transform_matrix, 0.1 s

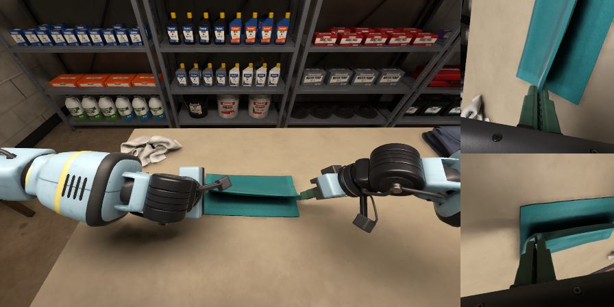R 443 -209 909, 28 39 -88, -27 91 31, 3. L 467 75 903, 59 -14 -79, -80 -1 -60, 3. Base. Head 0 46. Camera 184 0 1337, 70 0 -72, 0 -100 0
right matrix: -0.920 -0.272 0.283 0.443 -0.150 0.910 0.386 -0.209 -0.363 0.313 -0.878 0.909; gripper: 0.003
left matrix: -0.073 -0.802 0.593 0.467 -0.990 -0.014 -0.141 0.075 0.121 -0.597 -0.793 0.903; gripper: 0.003
base: 0.000 0.000 0.000
head: 0.001 0.799

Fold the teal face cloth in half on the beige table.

right matrix: -0.914 -0.277 0.296 0.428 -0.150 0.910 0.387 -0.208 -0.377 0.309 -0.873 0.890; gripper: 0.005
left matrix: -0.075 -0.786 0.613 0.455 -0.990 -0.014 -0.140 0.075 0.119 -0.618 -0.777 0.886
